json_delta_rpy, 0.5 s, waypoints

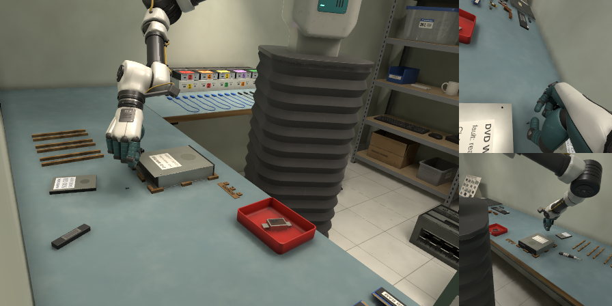R 319 -521 862, 5 4 -100, 100 -6 5, 3, tips 17 34 106, 18 60 108, 7 44 75, -9 40 66, -21 39 59. Base. Camera 1053 -400 1226, -91 13 -40, 10 99 9

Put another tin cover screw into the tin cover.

{"arm": {"position": {"x": 10.5, "y": -19.3, "z": -33.8}, "rotation": {"roll": 4.5, "pitch": -0.4, "yaw": 30.9}, "grip": 0.04, "thumb": {"thumb_x": -0.2, "thumb_y": -0.2, "thumb_z": -0.9}, "index": {"index_x": 0.0, "index_y": 0.0, "index_z": -0.8}, "middle": {"middle_x": 0.0, "middle_y": 0.1, "middle_z": 0.1}, "ring": {"ring_x": 0.0, "ring_y": -0.1, "ring_z": -0.7}, "little": {"little_x": 0.2, "little_y": 0.1, "little_z": 0.0}}, "base": {"forward": -0.1, "left": -0.1, "turn_left": 0.0}}
